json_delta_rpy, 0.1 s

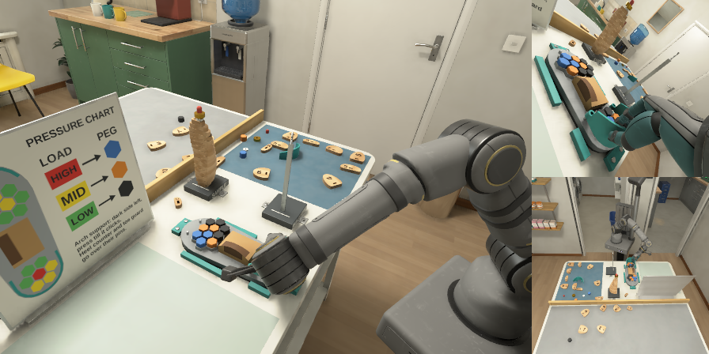R 356 331 73, 12 -11 -99, 73 -67 16, 0, tips 13 31 104, 18 44 106, 3 45 105. Base. Camera 35 621 596, 64 -51 -58, -58 -81 7

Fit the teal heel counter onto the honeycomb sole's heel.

{"arm": {"position": {"x": 0.0, "y": -0.1, "z": -1.4}}}
